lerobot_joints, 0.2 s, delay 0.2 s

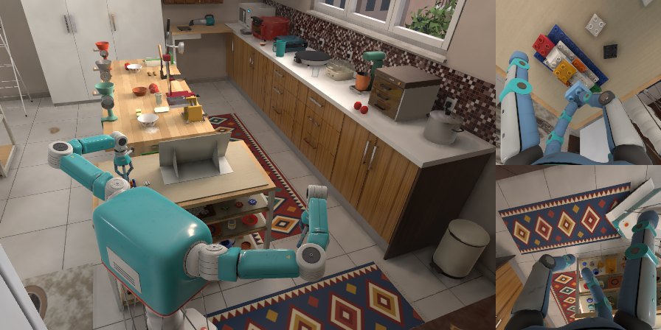R joints 74 78 -54 92 -83 100 119, 480 -393 201, 1 1 -100, -7 100 1, 17, tips 0 -16 123, 95 0 110, 0 15 123, -96 0 108. L joints 91 125 -97 113 -77 80 -25, 267 601 143, -2 1 -100, 88 -47 -2, 9, tips 0 11 122, 87 0 116, 0 -11 122, -87 0 116. Torso joints 345. Base. Camera -467 -779 1202, 66 50 -56, 63 -78 4
{"right_j1.pos": 74.4, "right_j2.pos": 77.6, "right_j3.pos": -53.8, "right_j4.pos": 92.4, "right_j5.pos": -83.1, "right_j6.pos": 99.8, "right_j7.pos": 118.8, "right_grip.pos": 14, "right_thumb_x.pos": 0.0, "right_thumb_y.pos": -15.5, "right_thumb_z.pos": 123.4, "right_index_x.pos": 94.8, "right_index_y.pos": 0.0, "right_index_z.pos": 109.9, "right_middle_x.pos": 0.0, "right_middle_y.pos": 15.4, "right_middle_z.pos": 123.3, "right_ring_x.pos": -96.0, "right_ring_y.pos": 0.0, "right_ring_z.pos": 108.3, "left_j1.pos": 90.5, "left_j2.pos": 125.4, "left_j3.pos": -97.4, "left_j4.pos": 112.5, "left_j5.pos": -77.1, "left_j6.pos": 80.0, "left_j7.pos": -25.2, "left_grip.pos": 7, "left_thumb_x.pos": 0.0, "left_thumb_y.pos": 11.0, "left_thumb_z.pos": 122.1, "left_index_x.pos": 87.0, "left_index_y.pos": 0.0, "left_index_z.pos": 115.7, "left_middle_x.pos": 0.0, "left_middle_y.pos": -11.0, "left_middle_z.pos": 122.4, "left_ring_x.pos": -86.8, "left_ring_y.pos": 0.0, "left_ring_z.pos": 115.5, "t1.pos": 344.5, "forward.pos": 0.0, "left.pos": 0.0, "turn_left.pos": 0.0}

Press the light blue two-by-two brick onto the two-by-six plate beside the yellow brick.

{"right_j1.pos": 74.4, "right_j2.pos": 77.6, "right_j3.pos": -53.8, "right_j4.pos": 92.4, "right_j5.pos": -83.1, "right_j6.pos": 99.8, "right_j7.pos": 118.7, "right_grip.pos": 14, "right_thumb_x.pos": 0.0, "right_thumb_y.pos": -16.1, "right_thumb_z.pos": 122.8, "right_index_x.pos": 97.1, "right_index_y.pos": 0.0, "right_index_z.pos": 107.6, "right_middle_x.pos": 0.0, "right_middle_y.pos": 15.7, "right_middle_z.pos": 122.7, "right_ring_x.pos": -95.8, "right_ring_y.pos": 0.0, "right_ring_z.pos": 108.6, "left_j1.pos": 89.4, "left_j2.pos": 124.4, "left_j3.pos": -98.5, "left_j4.pos": 113.9, "left_j5.pos": -77.6, "left_j6.pos": 77.8, "left_j7.pos": -22.0, "left_grip.pos": 4, "left_thumb_x.pos": 0.0, "left_thumb_y.pos": 10.3, "left_thumb_z.pos": 121.5, "left_index_x.pos": 86.9, "left_index_y.pos": 0.0, "left_index_z.pos": 115.9, "left_middle_x.pos": 0.0, "left_middle_y.pos": -9.3, "left_middle_z.pos": 121.0, "left_ring_x.pos": -87.2, "left_ring_y.pos": 0.0, "left_ring_z.pos": 115.7, "t1.pos": 344.4, "forward.pos": -0.1, "left.pos": 0.0, "turn_left.pos": 0.0}
